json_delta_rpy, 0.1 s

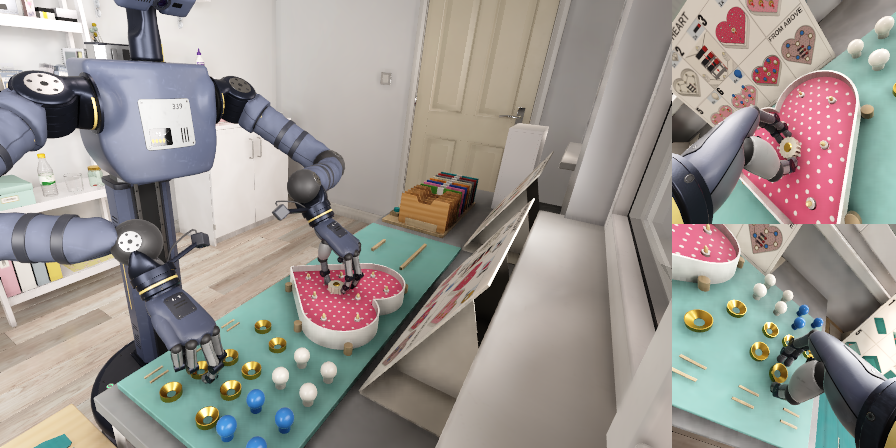R 565 -210 29, 0 0 -100, 99 13 0, 33, tips 15 22 125, 23 69 126, 7 71 126, -10 40 66, -21 40 59. L 584 109 57, 1 0 -100, -99 -15 -1, 31, tips 16 -23 124, 25 -70 126, 6 -68 125, -10 -43 56, -22 -42 50. Base. Camera 1021 -438 489, -59 71 -39, 76 65 6

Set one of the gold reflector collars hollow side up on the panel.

{"right": {"grip": 0.23, "thumb": {"thumb_x": 0.0, "thumb_y": 1.2, "thumb_z": 0.2}, "index": {"index_x": 0.0, "index_y": -1.5, "index_z": 0.0}, "middle": {"middle_x": 0.0, "middle_y": -1.5, "middle_z": -0.1}}, "left": {"grip": 0.37, "thumb": {"thumb_x": -0.1, "thumb_y": 1.9, "thumb_z": 0.1}, "index": {"index_x": 0.1, "index_y": -1.7, "index_z": 0.0}, "middle": {"middle_x": 0.1, "middle_y": -1.7, "middle_z": 0.0}}}
